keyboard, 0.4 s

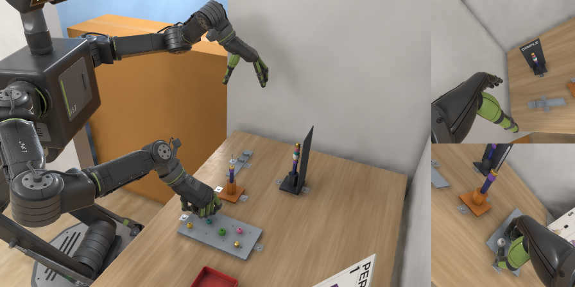R -48 723 731, 0 100 0, 98 0 -22, 17, tips 17 25 106, 17 69 107, 7 44 73, -10 40 65, -21 39 59. L 84 469 1041, 0 100 0, -99 0 14, 96, tips 15 12 123, 21 -106 124, 4 -106 125, -13 -107 122, -28 -104 102. Base. Camera 1515, -1 56 83, 100 1 0

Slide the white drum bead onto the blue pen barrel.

R> a1 f6 s1 thumb 0 -1 1 index 0 0 1 middle 0 0 1 ring 0 0 1 little 0 0 1
